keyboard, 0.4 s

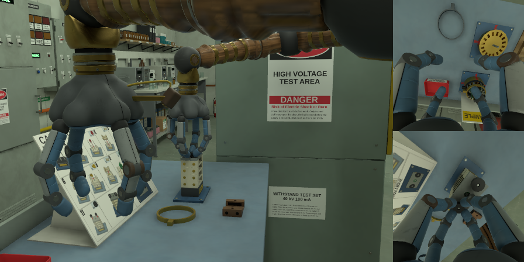R -27 281 1265, 0 100 0, 93 0 -36, 20, tips 0 -19 177, 20 -1 177, 1 20 177, -19 0 176. L -146 196 599, 0 100 0, 68 0 -73, 99, tips 0 59 179, 60 0 179, 0 -59 179, -59 0 179. Camera 1274, 0 17 99, 100 2 0

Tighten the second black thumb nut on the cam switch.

R> e42 x15 ring 0 -1 0
